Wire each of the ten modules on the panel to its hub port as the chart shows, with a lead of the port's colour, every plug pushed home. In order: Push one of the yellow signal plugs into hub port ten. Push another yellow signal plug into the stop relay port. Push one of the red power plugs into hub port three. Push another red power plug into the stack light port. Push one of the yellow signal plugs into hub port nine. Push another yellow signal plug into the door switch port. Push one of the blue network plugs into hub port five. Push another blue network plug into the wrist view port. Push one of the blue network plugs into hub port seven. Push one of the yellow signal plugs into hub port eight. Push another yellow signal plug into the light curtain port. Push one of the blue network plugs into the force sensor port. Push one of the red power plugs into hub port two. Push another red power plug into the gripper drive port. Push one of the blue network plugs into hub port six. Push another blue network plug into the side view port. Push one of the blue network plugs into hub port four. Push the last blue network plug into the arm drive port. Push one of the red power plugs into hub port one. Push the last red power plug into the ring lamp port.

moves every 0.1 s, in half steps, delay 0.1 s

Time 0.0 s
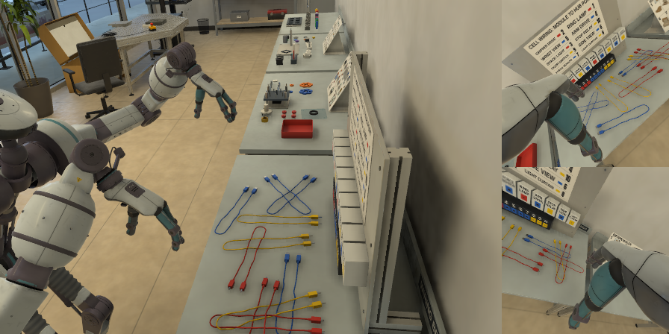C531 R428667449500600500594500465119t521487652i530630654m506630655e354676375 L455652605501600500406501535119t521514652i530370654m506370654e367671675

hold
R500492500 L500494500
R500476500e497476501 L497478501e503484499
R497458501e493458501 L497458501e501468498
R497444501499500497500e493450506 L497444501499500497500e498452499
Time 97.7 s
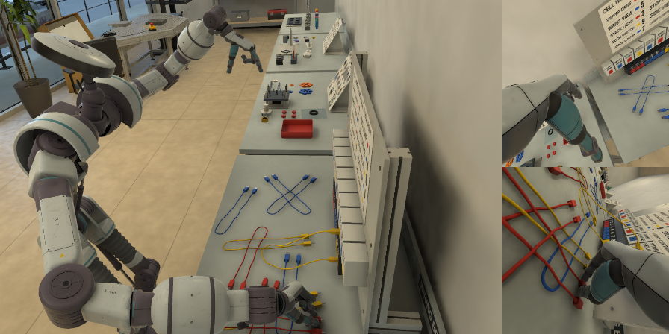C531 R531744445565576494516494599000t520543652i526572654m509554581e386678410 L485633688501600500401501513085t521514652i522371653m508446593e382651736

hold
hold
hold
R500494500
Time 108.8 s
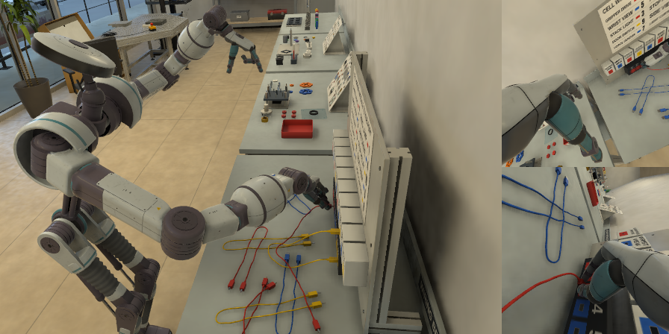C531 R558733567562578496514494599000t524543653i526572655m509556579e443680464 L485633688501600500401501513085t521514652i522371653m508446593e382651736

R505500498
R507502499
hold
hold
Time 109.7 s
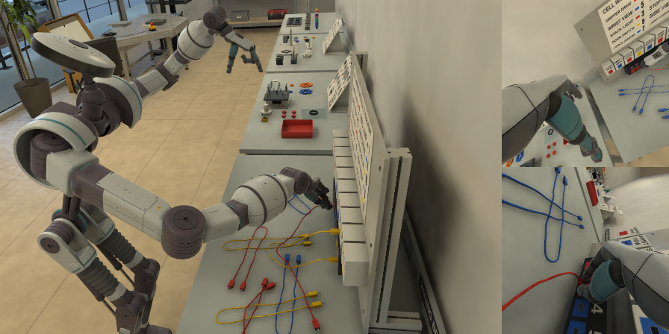C531 R559733567562578496514494599000t524543653i525572655m509556579e443680465 L485633688501600500401501513085t521514652i522371653m508446593e382651736

R517504497
R521504496
R524506495t500520493
hold
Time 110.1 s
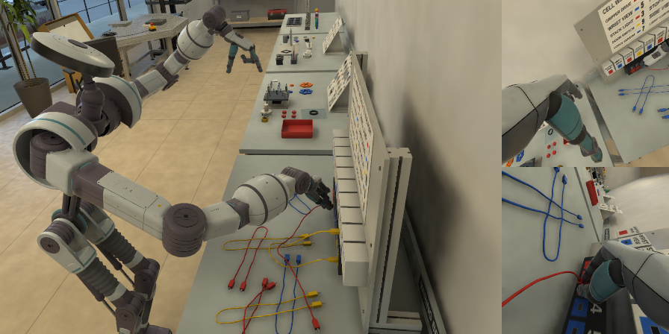C531 R560733567562578496514494599000t525543653i525572655m509556579e444679466 L484633688501600500401501513085t521514652i522371653m508446593e382651736

hold
R510504498
R503504497
R501504498
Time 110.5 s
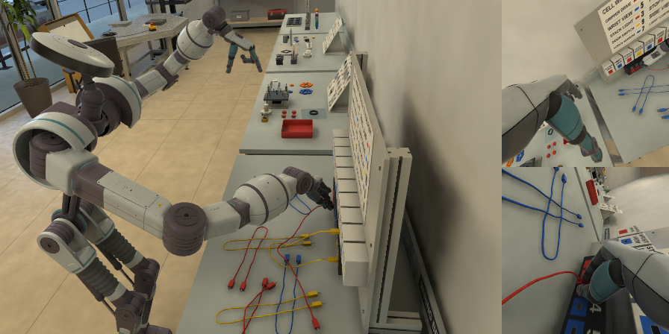C531 R561733567562579496514494599000t525543653i525572655m509556579e444679466 L484633688501600500401501513085t521514652i522371653m508446593e382651736

R501502498
R501502498
hold
hold
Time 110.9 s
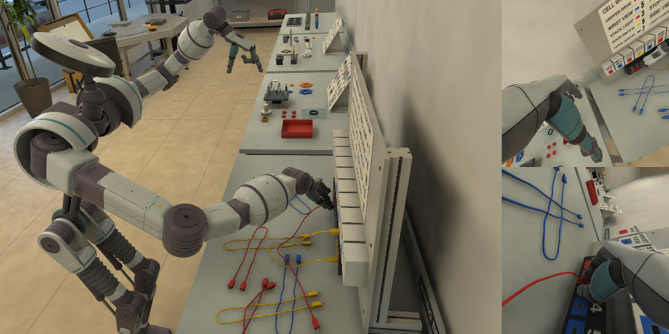C531 R560733567562578496514494599000t524543653i525572655m509556579e444679465 L485633688501600500401501513085t521514652i522371653m508446593e382651736

hold
hold
hold
hold
hold
hold
hold
hold
hold
hold
hold
hold
hold
hold
hold
hold
Rt503520493
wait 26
Rt504520493
hold
hold
hold
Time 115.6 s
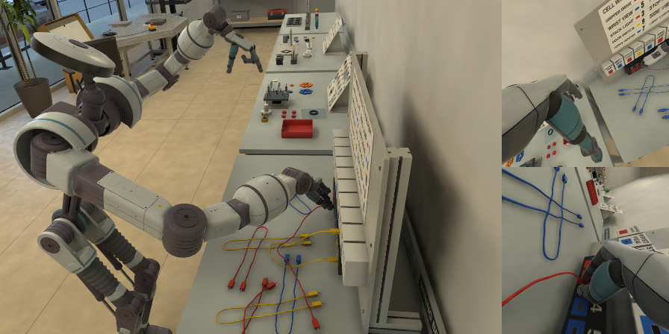C531 R560733567562578496514494599000t524543653i525572655m509556579e444679465 L485633688501600500401501513085t521514652i522371653m508446593e382651736

hold
hold
hold
hold
hold
hold
hold
hold
hold
R502502501500502500500
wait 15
Rt505520493
hold
hold
Rt504516495i502483494
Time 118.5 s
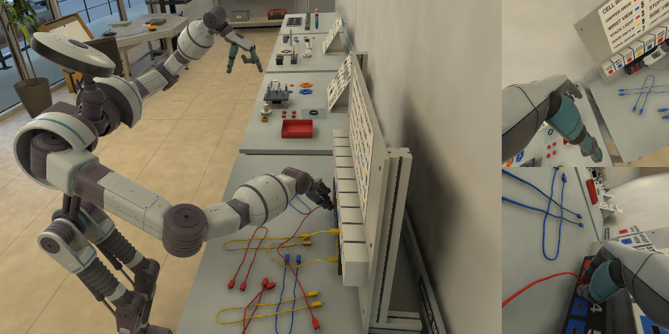C531 R561733567562578496515494599000t525543653i525572655m509556579e444679466 L485633688501600500401501513085t521514652i522371653m508446593e382651736

Rt501506498i500494498
Rt500499500i500501500
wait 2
Rt501500500i500501500
Rt501498500i500502500
Rt500496500i500503500
R500500500
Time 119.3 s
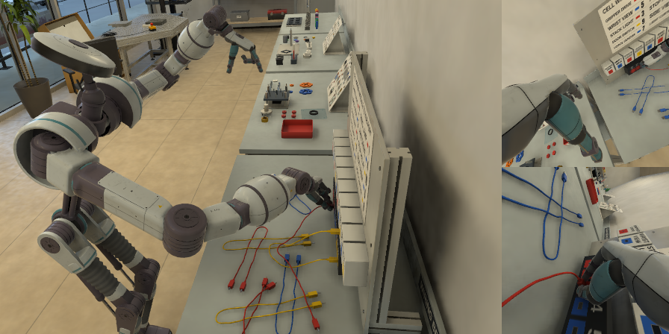C531 R561734567562578496515494599005t525540653i525575655m509556579e444679466 L485633688501600500401501513085t521514652i522371653m508446593e382651736

Rt499499500i499502500m500499505
Rt498500500i499502500m500500507
R497494501t498500500m500500507
R494488499t498500500i499501500m500500503
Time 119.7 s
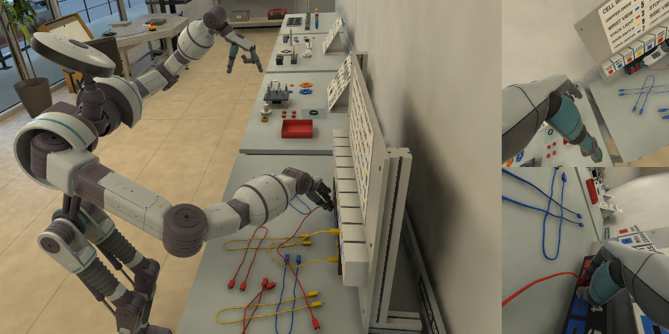C531 R561734567562578496515494599008t524538653i524578655m509555583e444679466 L485633688501600500401501513085t521514652i522371653m508446593e382651736

R484478497m500500503
R472470494500502500500m500500503
R463464479500506500500
R458460462500508500500m500500503
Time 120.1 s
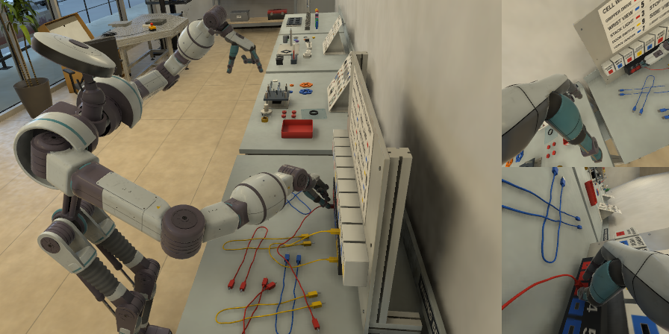C531 R557729566562578495515494599009t522537653i523579655m509555588e442678462 L485634688501600500401501513085t521514652i522371653m508446593e382651736

R458458442500512500500
R461460426500516500500m500500502e460486432
R468460415500520500500m500500502e459484434
R476456411500520500500e458482437
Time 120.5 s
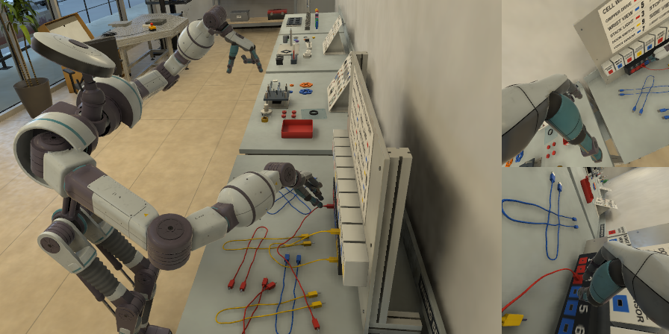C531 R548721554562578490524494597009t522537653i523579655m509555591e435676449 L485633688501600500401501513085t521514652i522371653m508446593e382651736

R480458408500520500500e458482442
R481458406500520500500
R480458408499520502500
R482456409499520502500
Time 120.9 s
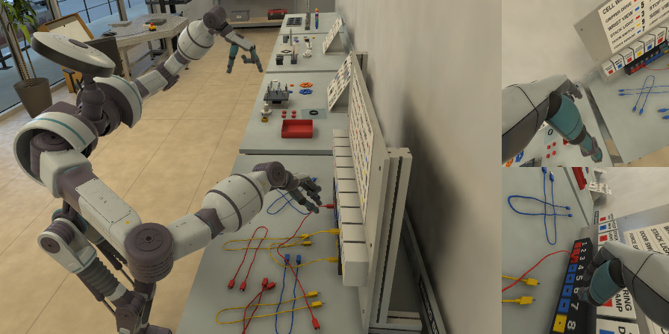C531 R544712534560578481538493592009t522537653i523579655m509555593e426672436 L485633688501600500401501513085t521514652i522371653m508446593e382651736

R482456409500520500500
R480458408498520499500
R480462408498520499500e457474454
R481466406498522499500e456474456
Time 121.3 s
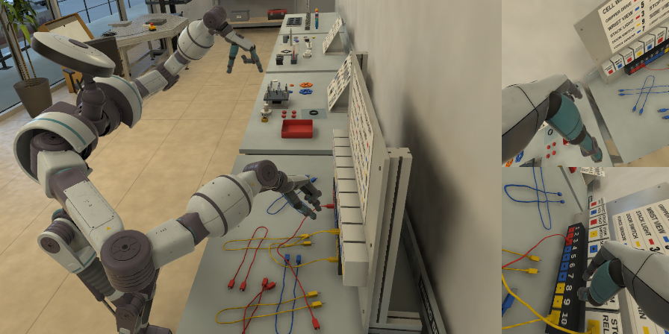C531 R539702514557577472551493586009t522537653i523579655m509555593e416669426 L485633688501600500401501513085t521514652i522371653m508446593e382651736

R480478403499522502500e454482462
R480490403500520500500e449486462
R481508404498520499500
R481526406497522501500
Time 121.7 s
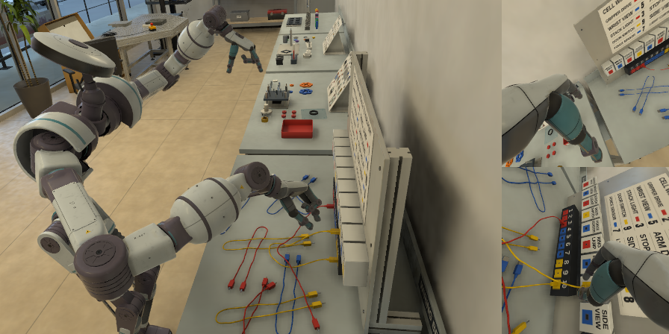C531 R535697493552577464564493577009t522537653i523579655m509555593e406664417 L485633688501600500401501513085t521514652i522371653m508446593e382651736

R482538409500520500500
R482550413500518500500
R481558415498518499500
R483558416498520499500
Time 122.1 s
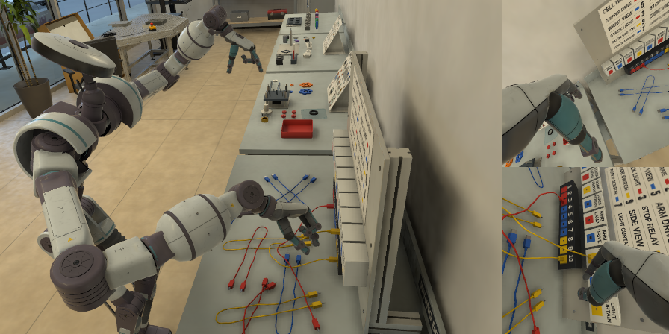C531 R531705473546577456574493567009t522537653i523579655m509555593e395666411 L485633688501600500401501513085t521514652i522371653m508446593e382651736

R483558416498520499500e463508486
R485558415498518499500
R493558418498516499500
R501558424498516499500
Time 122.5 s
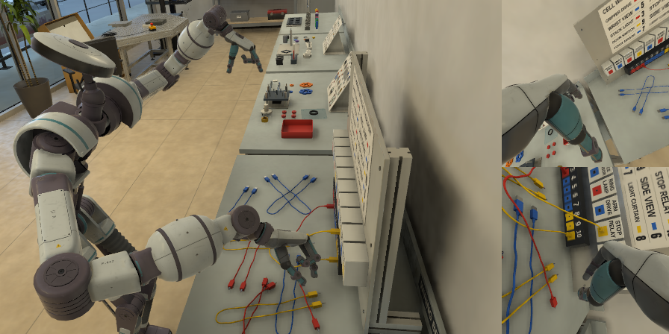C531 R527717454540577450583493555009t522537653i523579655m509555593e387668407 L485633688501600500401501513085t521514652i522371653m508446593e382651736

R511550437498514499500
R513542451500510500500
R512528473
R508518488500502500500
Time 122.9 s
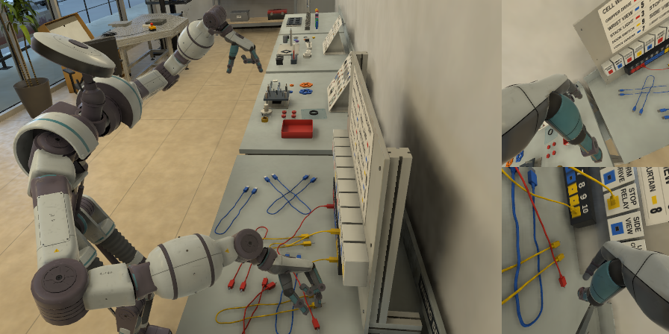C531 R529728440534577446588494547009t522537653i523579655m509555593e385672407 L485633688501600500401501513085t521514652i522371653m508446593e382651736

R502510496
hold
hold
hold
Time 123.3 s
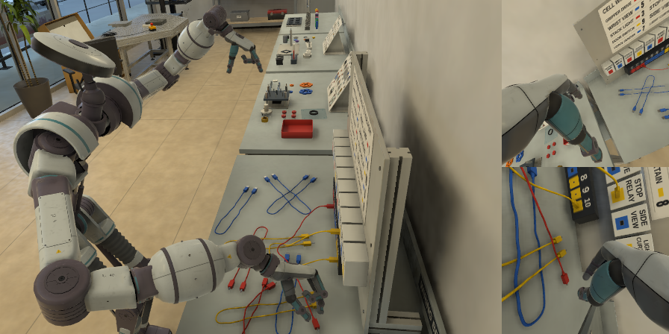C531 R530731438534577446588494546009t522537653i523579655m509555593e385673408 L485633688501600500401501513085t521514652i522371653m508446593e382651736

hold
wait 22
R503504503498506499500
R506512505498514499500
R509522510499524502500e532522521
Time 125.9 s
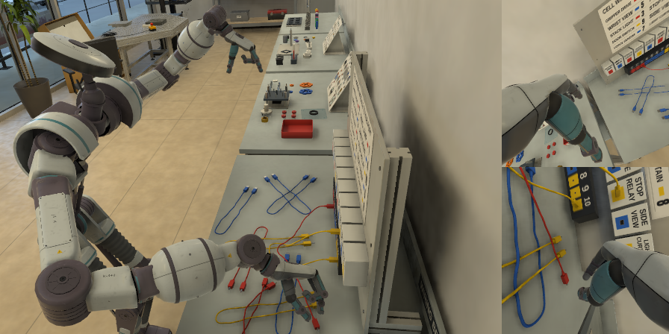C531 R530731439533576444590494543009t522537653i523579655m509555593e386674408 L485633688501600500401501513085t521514652i522371653m508446593e382651736

R511530514499530502500e542528530
R512538516498532499500e544536535
R511540516498530499500
R507538510498522499500
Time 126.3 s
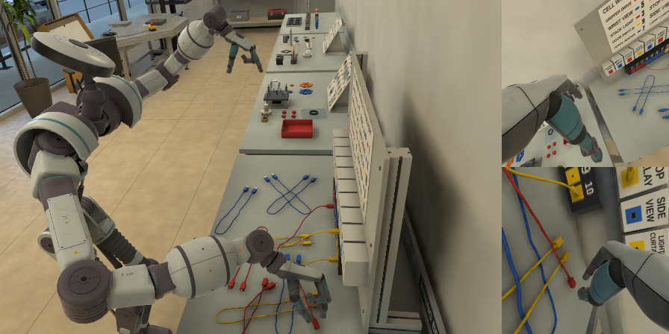C531 R532738441520577439597494523009t522537653i523579655m509555593e393680414 L485633688501600500401501513085t521514652i522371653m508446593e382651736

R505530504498512499500
R501522503
R499514502
hold
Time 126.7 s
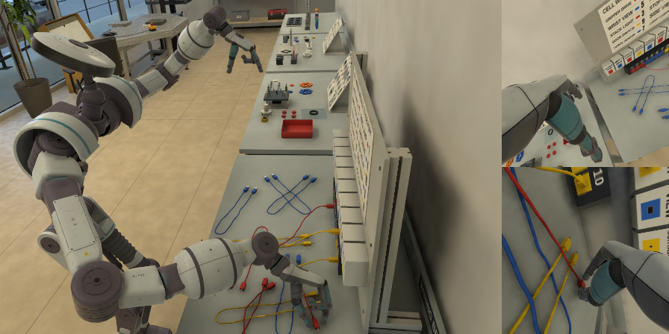C531 R532744442515576437599494516009t522537653i523579655m509555593e397685418 L485633688501600500401501513085t521514652i522371653m508446593e382651736

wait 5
Rt500499501
R500502500
R500504500
R500500500
hold
hold
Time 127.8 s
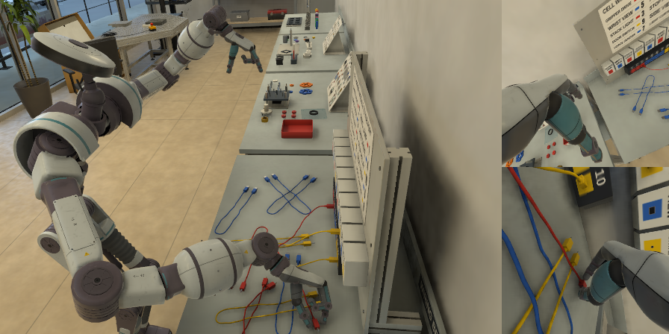C531 R532744442515576437599494516009t521537654i523579655m509555593e398685419 L485633688501600500401501513085t521514652i522371653m508446593e382651736

Rt501500500
Rt501500499
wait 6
R500502500
R500504500
R500500500
Rt500500501
hold
hold
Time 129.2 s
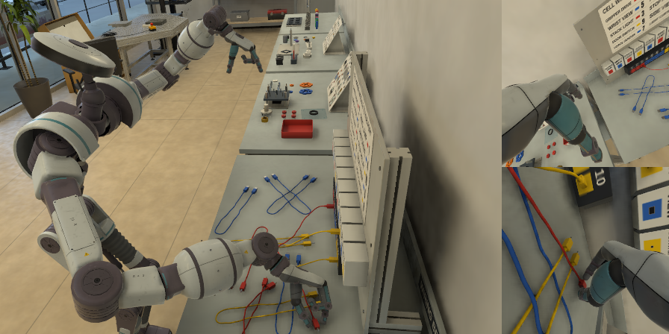C531 R532744442515576437599494516009t521537653i523579655m509555593e397685419 L485633688501600500401501513085t521514652i522371653m508446593e382651736

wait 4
Rt501500499
hold
Rt500505500i500496500
Rt500504500i501495500
Rt500504500i501494500
Rt500504500i501494500
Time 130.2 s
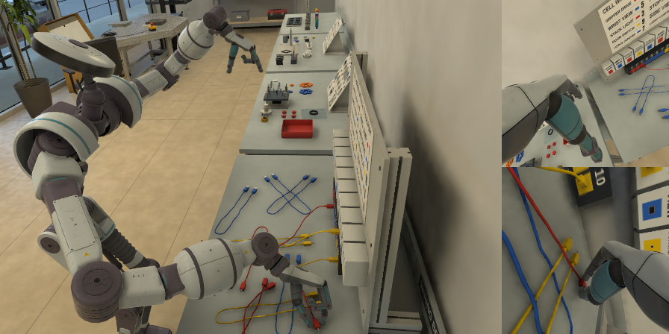C531 R532744442515576437599494516005t521540653i524576655m509555593e397685419 L485633688501600500401501513085t521514652i522371653m508446593e382651736

Rt500502499i500497499
Rt501510497i501490496m500499498
Rt502518494i503482493m500499496
Rt503521493i504479492
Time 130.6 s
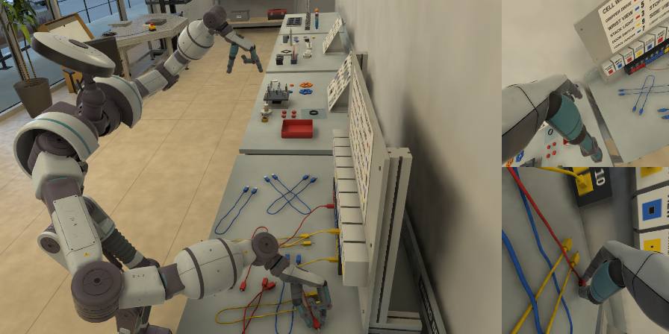C531 R532744442515576437599494516002t521542653i524573655m509555592e397685419 L485633688501600500401501513085t521514652i522371653m508446593e382651736

Rt502521493m500500496
Rm500500496
Rm500500496
Rt503520493m500500496
